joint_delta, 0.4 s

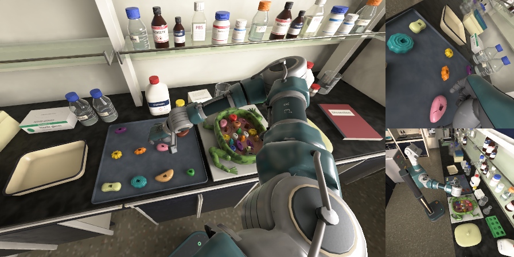R joints 95 61 -123 115 49 -30 26, 506 -175 47, 16 -14 -98, 67 74 0, 50, tips 15 2 124, 15 91 126, 6 43 74, -10 40 66, -21 39 59. Torso joints 684. Base. Head -38 49. Camera 114 -52 602, 51 -40 -76, -61 -79 0

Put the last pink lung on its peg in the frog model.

R484499504495482505509499t500500500i500500500m500500499r500500500l500500500 B500500500 E501500
